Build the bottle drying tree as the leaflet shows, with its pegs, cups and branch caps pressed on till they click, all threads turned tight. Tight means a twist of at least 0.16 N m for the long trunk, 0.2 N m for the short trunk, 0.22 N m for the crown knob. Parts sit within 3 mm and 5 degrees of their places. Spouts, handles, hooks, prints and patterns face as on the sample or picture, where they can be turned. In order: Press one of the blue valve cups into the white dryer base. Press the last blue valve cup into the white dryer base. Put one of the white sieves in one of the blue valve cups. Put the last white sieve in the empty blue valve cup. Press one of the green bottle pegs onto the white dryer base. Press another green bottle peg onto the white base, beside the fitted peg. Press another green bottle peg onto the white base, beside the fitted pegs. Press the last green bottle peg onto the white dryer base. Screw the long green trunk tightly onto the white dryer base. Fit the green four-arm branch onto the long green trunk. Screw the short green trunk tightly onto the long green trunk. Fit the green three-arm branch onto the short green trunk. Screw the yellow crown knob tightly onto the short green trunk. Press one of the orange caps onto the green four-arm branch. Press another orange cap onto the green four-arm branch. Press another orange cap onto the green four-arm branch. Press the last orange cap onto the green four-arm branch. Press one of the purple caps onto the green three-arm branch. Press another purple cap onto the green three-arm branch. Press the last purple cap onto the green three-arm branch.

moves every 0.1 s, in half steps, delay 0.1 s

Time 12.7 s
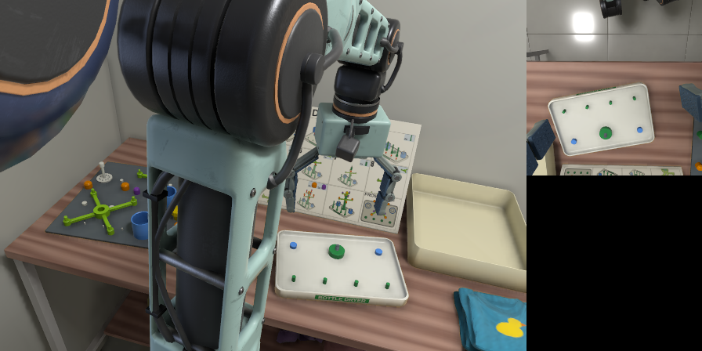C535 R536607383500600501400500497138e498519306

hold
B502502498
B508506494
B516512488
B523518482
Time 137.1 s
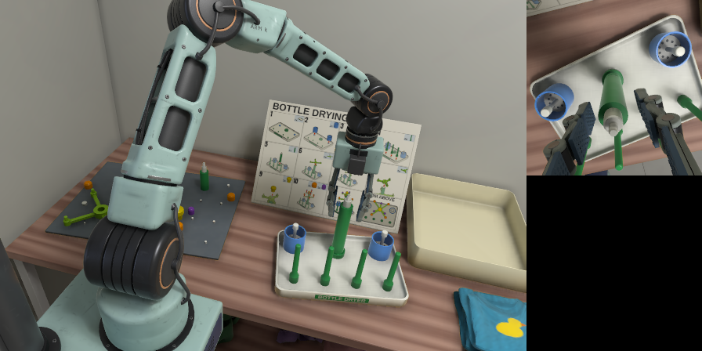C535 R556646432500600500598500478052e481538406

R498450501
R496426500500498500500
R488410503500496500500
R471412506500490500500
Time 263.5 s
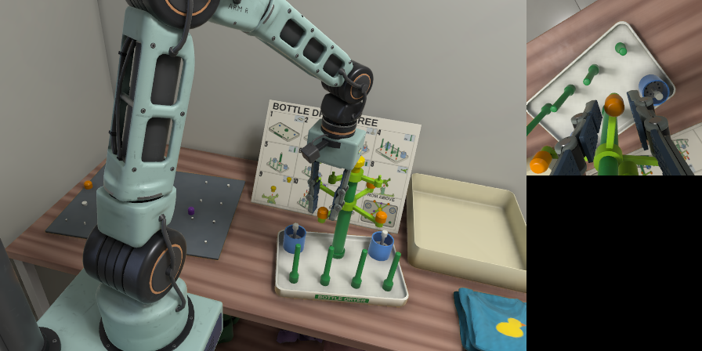C535 R540633418500600502411499545035e476522373

R500488500497500499500
R498464501
R483444503
R456436508
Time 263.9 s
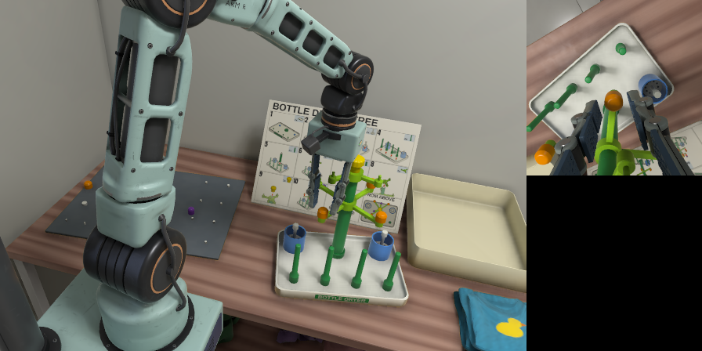C535 R538626418500600500411500546035e474521370

R428446512500498500500
R410472516498496501500
R401498521498496501500
R399520525499496503500
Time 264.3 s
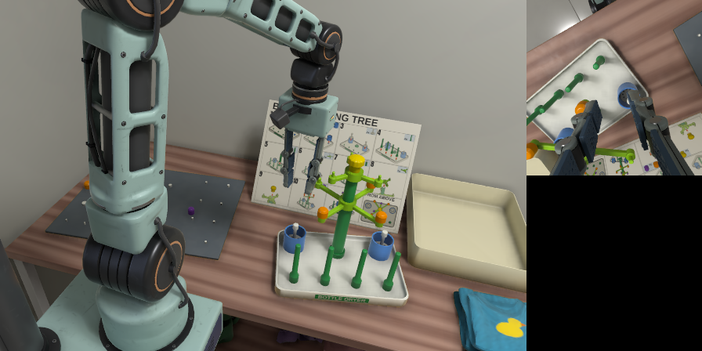C535 R520619421501600500410501544035e467518358

R399530525501496502500
R401532526501496502500
R404532527
R402534528501496502500
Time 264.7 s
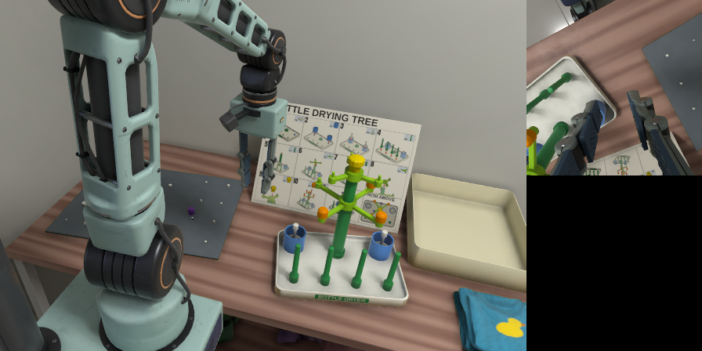C535 R498626427501600500409501541035e464518355

R400534531
R403532532501496502500
R404532534
R408530536501496502500
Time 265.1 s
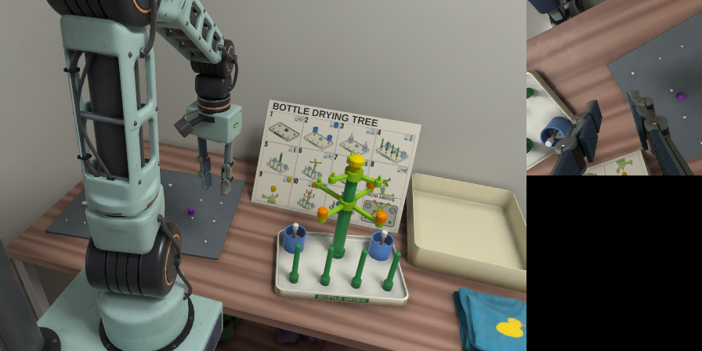C535 R476633434501600500408501539035e463518360

R407532539
R406532542501496502500
R408532541
R407532543501496502500
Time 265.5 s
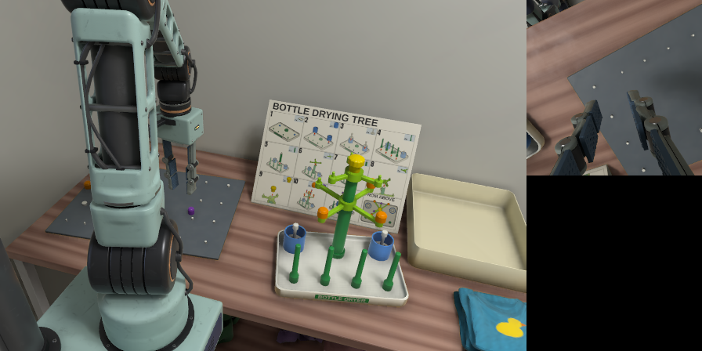C535 R455640443501600500407501536035e460520371

R408532545e469516562
R409532547501496502500
R410532548
R413534549501496502500
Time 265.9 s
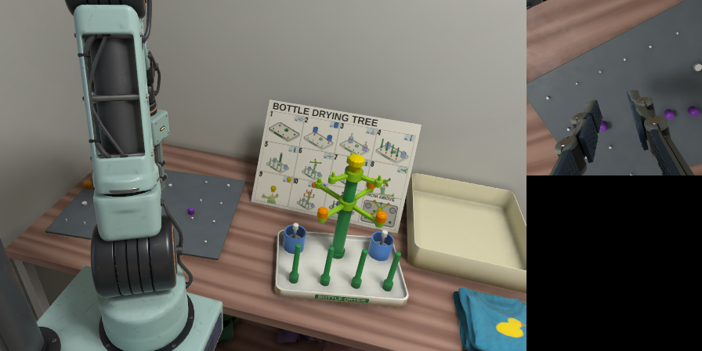C535 R435647453500600499406500534035e453525386

R412534552503496501500
R413532554502496499500
R413532554501496502500
R414532555501496502500
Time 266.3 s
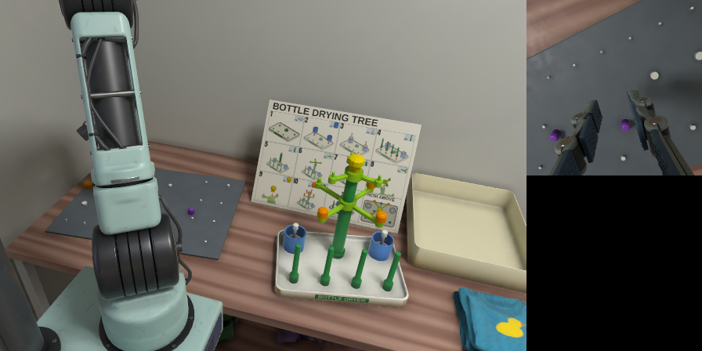C535 R415654464500600499405501531035e444534400

R416532559503496501500
R416532559503496501500
R419532560503496501500
R420534561
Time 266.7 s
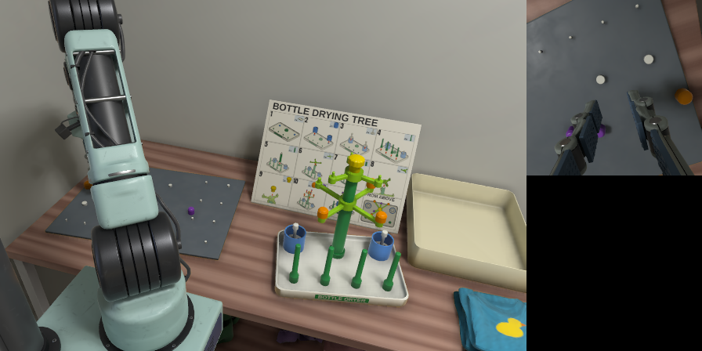C535 R397661477501600499404501528035e433547412

R425532558501496502500
R436530552
R451528543503498501500
R463526531503498501500
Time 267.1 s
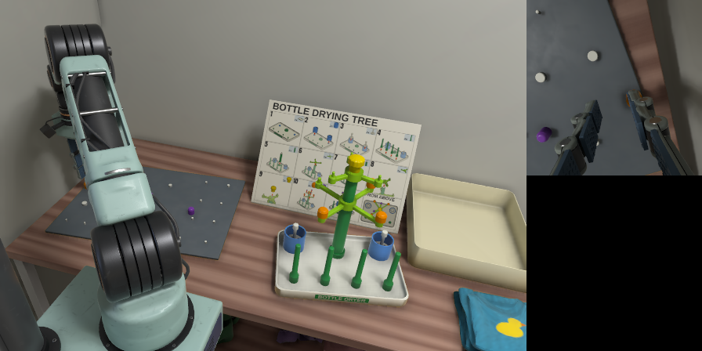C535 R382668488501600499404501527035e424563421

R479518519
R492506510
hold
hold
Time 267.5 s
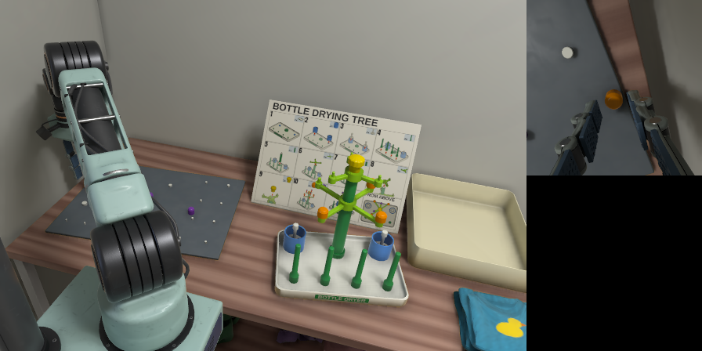C535 R379670491500600500403500526035e422567422

hold
R503514501
R505528501
R505532501
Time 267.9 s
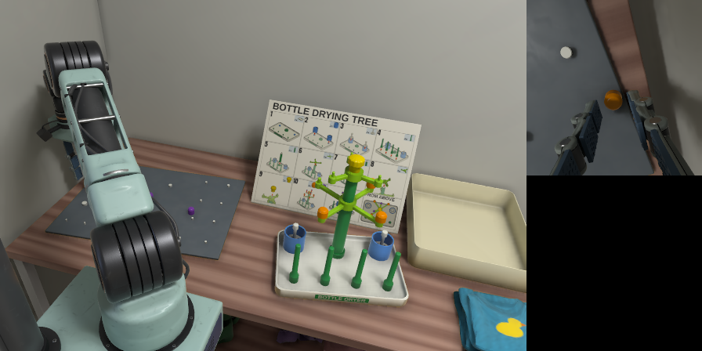C535 R380673491500600500403500526035e422568423

R503528501
R500516500501500502500
hold
hold
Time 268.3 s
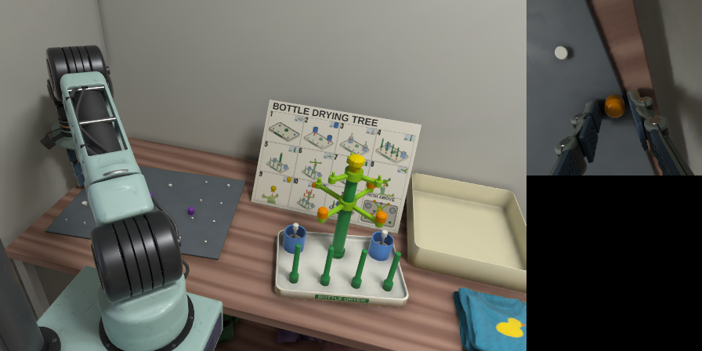C535 R380677491499600500403499526035e422570424

R500500500
R500500500500500500465
hold
hold
hold
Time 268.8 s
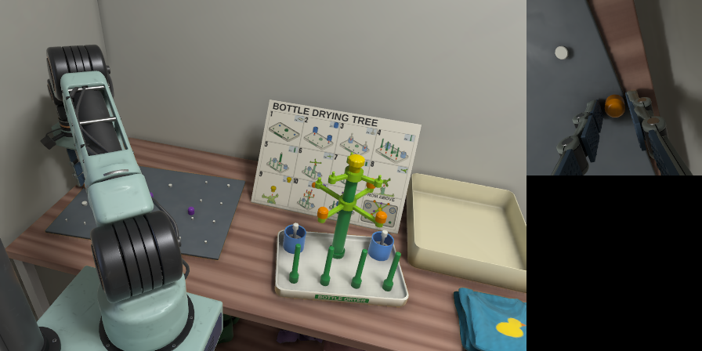C535 R380677491499600500403499526023e422570424

hold
hold
R500498500
R500486500
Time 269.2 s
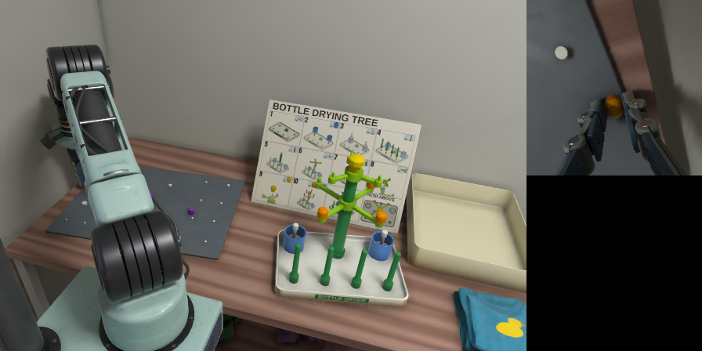C535 R380677491499600500403499526022e422570424

R504472500
R524472493499502498500
R548478488499504498500
R571476483498506501500
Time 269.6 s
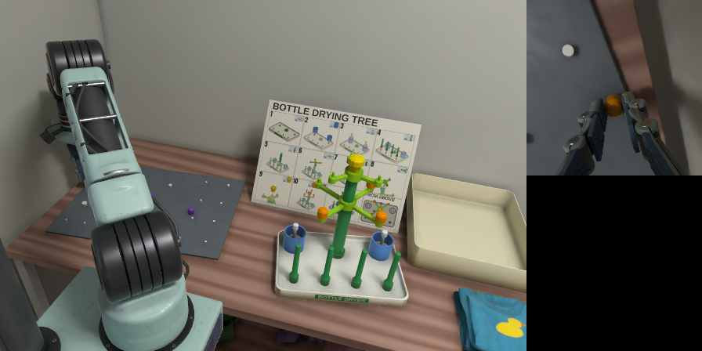C535 R383672490500600500404500527022e425563422

R587470479498506501500
R597468475499508498500
R599468474499508498500
R600468473497508499500
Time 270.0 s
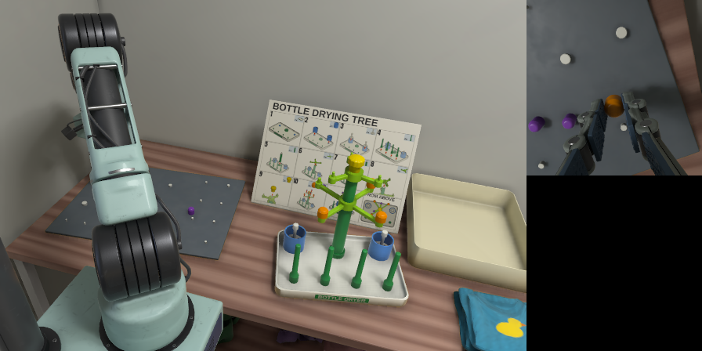C535 R403666486500600501405500532022e436549416

R599468474497508499500
R601468475499508498500
R599468474499506498500
R599470474497506499500
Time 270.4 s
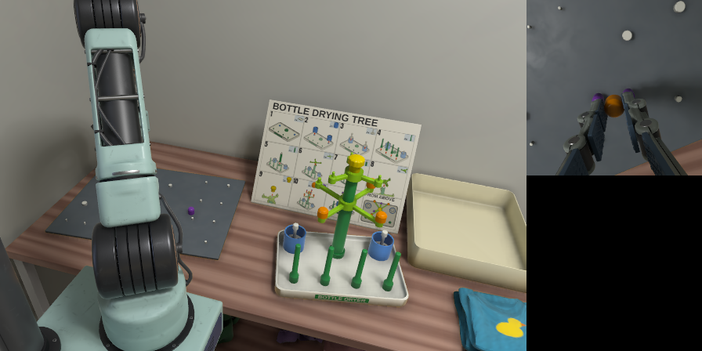C535 R425659480500600501407500537022e447539409

R600470476497508499500
R601468475500508500500
R599468474500508500500
R599468474499508498500
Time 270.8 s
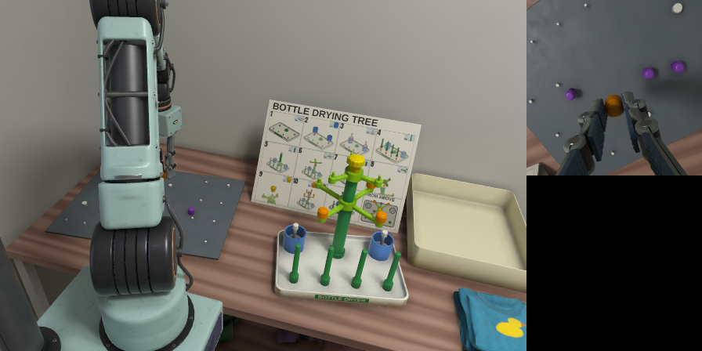C535 R447652474499600501409499542022e457532401

R599468474497508499500
R600468476499508498500
R600468476500508500500
R601468475499508498500
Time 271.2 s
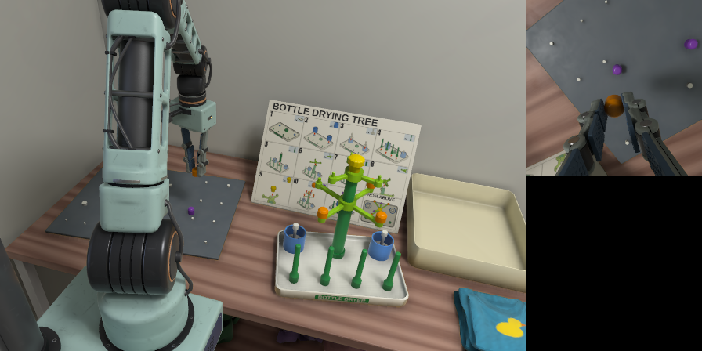C535 R469645469500600500412500548022e464528394

R600468473499506498500
R599470474500506500500
R599470474500508500500
R600468476499508498500
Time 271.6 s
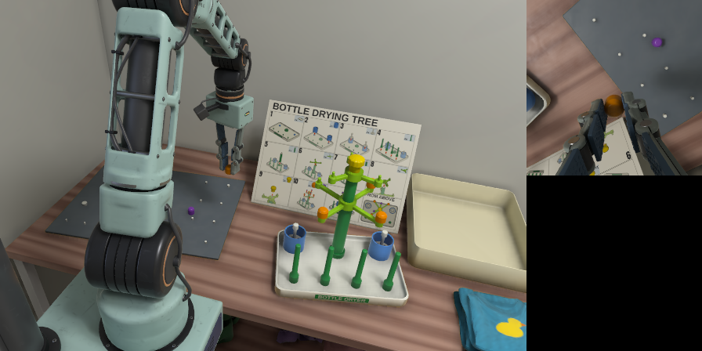C535 R491638463499600501415499552022e470526389

R601468475499508498500
R600470476499508498500
R600470476499508498500
R599470474500508500500
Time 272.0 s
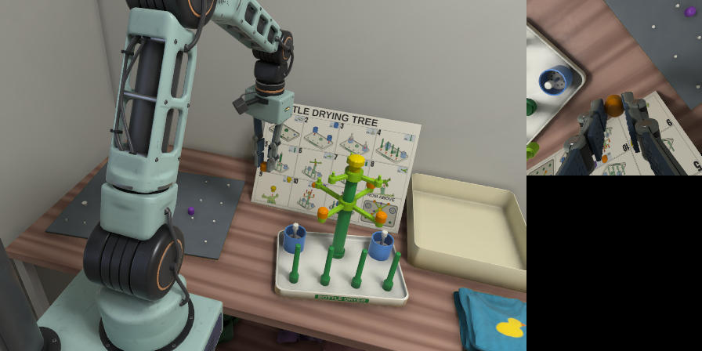C535 R514631457500600500418500558022e476526387

R597470475500506500500
R587474479499506498500
R575482481499506498500
R559492486499504498500
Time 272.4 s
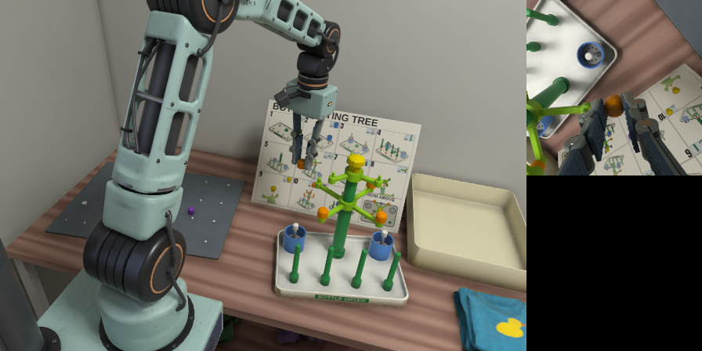C535 R534625452500600500421500562022e482528388

R544498488500504500500
R525500495
hold
R498500501
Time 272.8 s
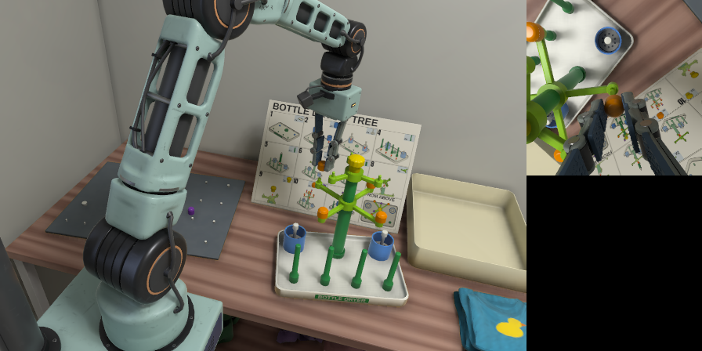C535 R542624450499600500423500563022e485529389

hold
hold
hold
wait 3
R494518494502500499500
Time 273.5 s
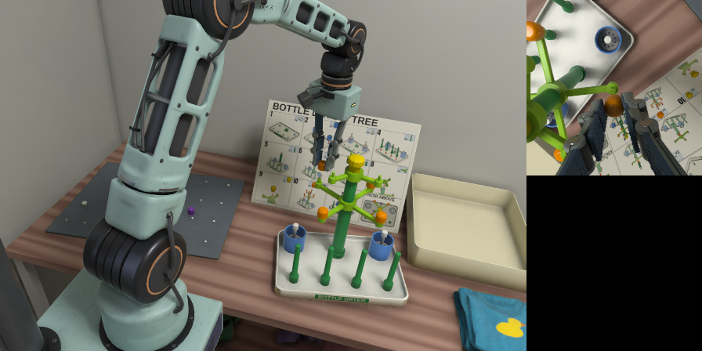C535 R542624450500600500423500563022e485529389

R490534487
R492530491
R498520497
R500518500
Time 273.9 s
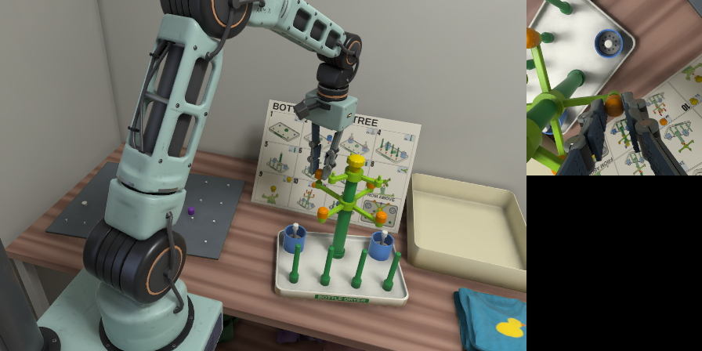C535 R541630449500600501423500563022e485529389

R500516500
R500520500
R500522500
R499524498
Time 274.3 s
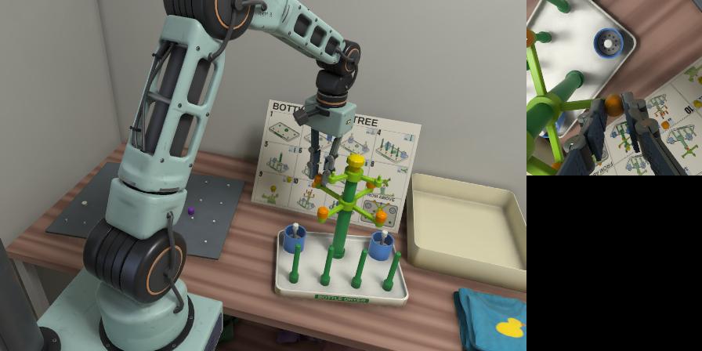C535 R541633449501600501423500563022e485529390

R499532498
R499532498
hold
hold
hold
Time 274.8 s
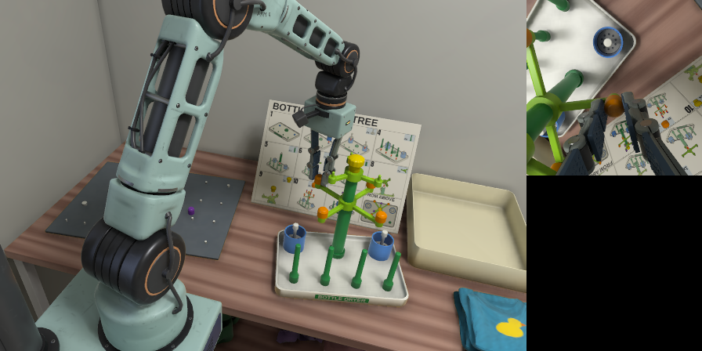C535 R541633449501600502423500564022e485529390

R497514499
R498500501
R498498501
hold
hold
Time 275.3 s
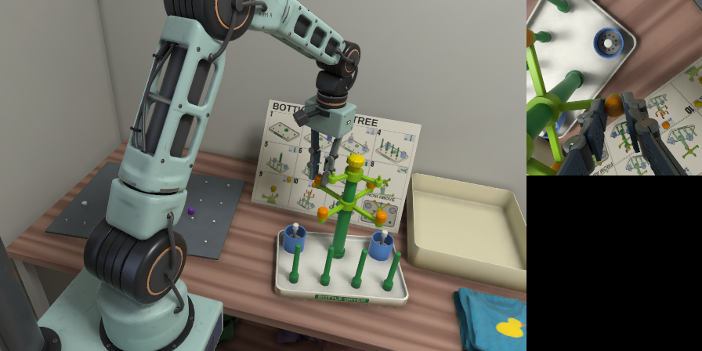C535 R541633449500600501423500564022e485529390

R498498501500500500512
hold
hold
hold
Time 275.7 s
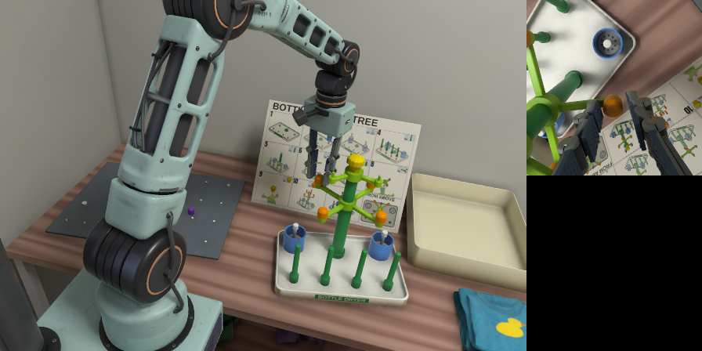C535 R541633449501600501423500563034e485529389

R501486497
R499462498498500501500
R484444505498496501500
R458438511498490501500
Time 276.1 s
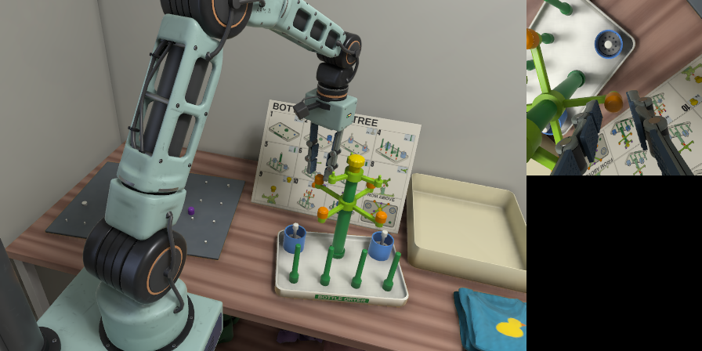C535 R539625449500600500422500563034e483528388

R432452515500486500500
R414474520500482500500
R410510521500480500500
R414542520500482500500
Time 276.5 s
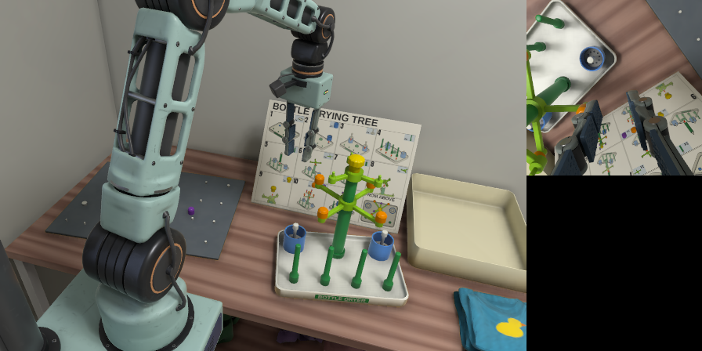C535 R522620453501600500415500552034e476524383

R418560518498482501500
R418564518498482501500
R418564518501482502500
R418564518501482502500
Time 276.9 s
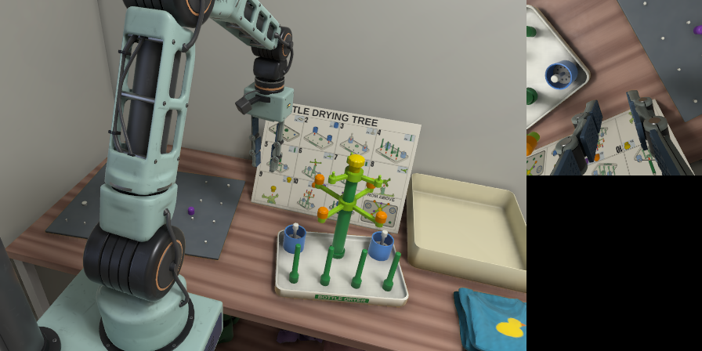C535 R504634457500600500408500540034e473525385

R418566518500482500500
R418564518500482500500
R418564518501482502500
R418564518501484502500
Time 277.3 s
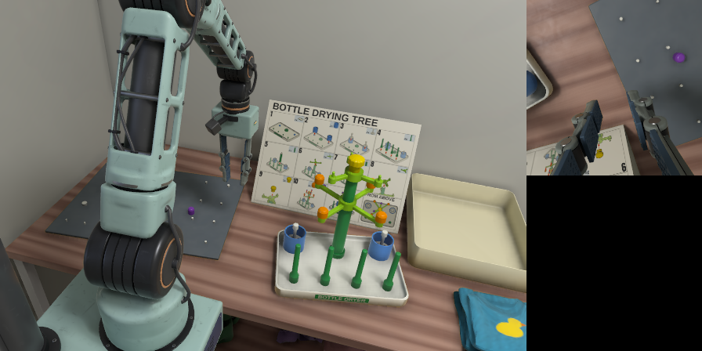C535 R485648461500600500404500527034e470528392

R420564517500484500500
R420564517500482500500
R427560518501484502500
R436554514503486501500
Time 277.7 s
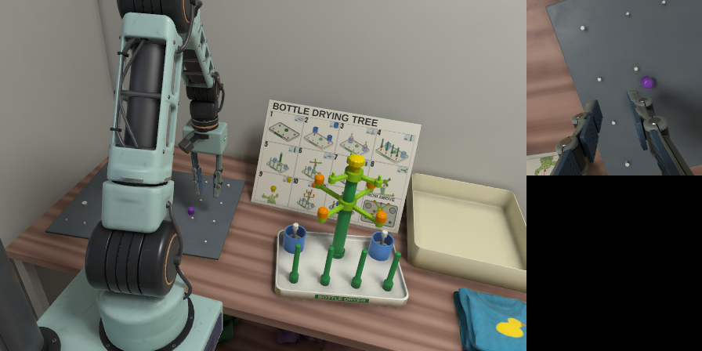C535 R468662465500600499401500514034e465533402

R451544511503490501500
R463536508501492502500
R478524506
R490512503500498500500
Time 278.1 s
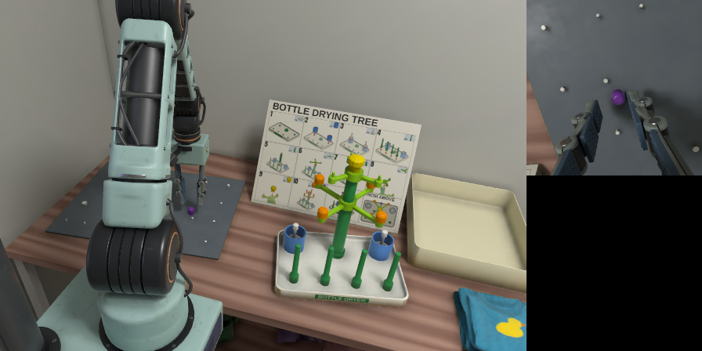C535 R459670467500600500400500508034e462537408

hold
hold
hold
hold
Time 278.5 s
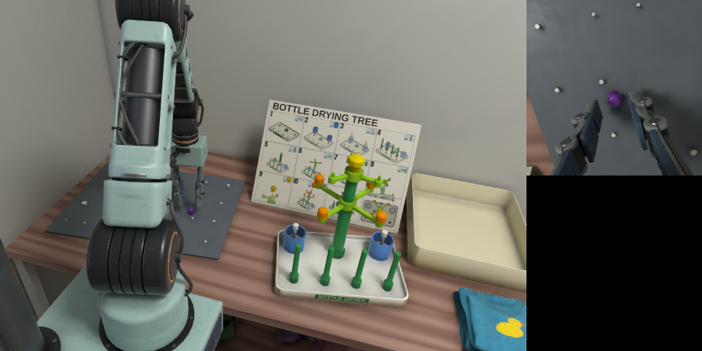C535 R459671467500600500400500508034e462537408

R500500500500500500496
hold
R500502500
R500514500
R501526502
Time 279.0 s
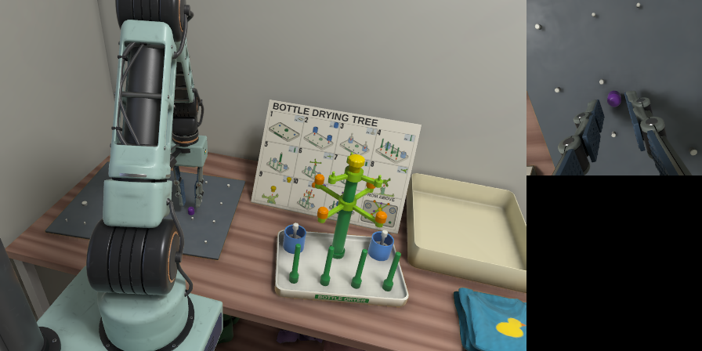C535 R459671467500600500400500508030e462538409

R503530501501500502500
R502526499
R499516498
hold
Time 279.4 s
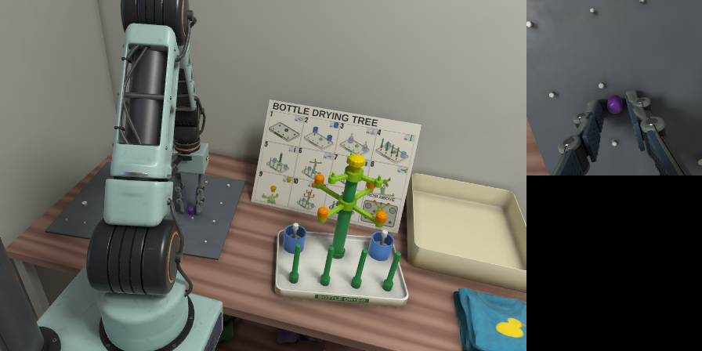C535 R459677467499600500400499508030e462540412

hold
hold
R501500502500500500470
hold
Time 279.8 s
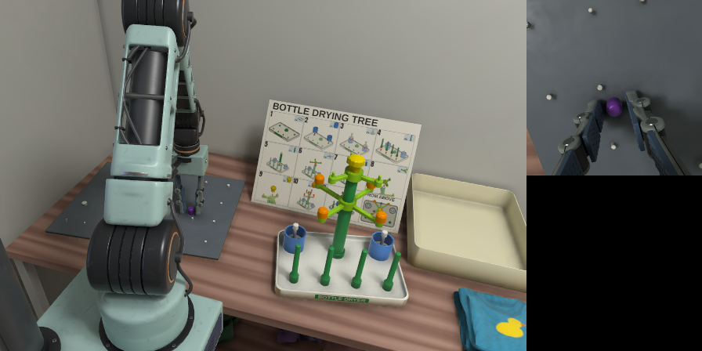C535 R459677467499600500400499508028e462540412

R500500500
hold
hold
hold
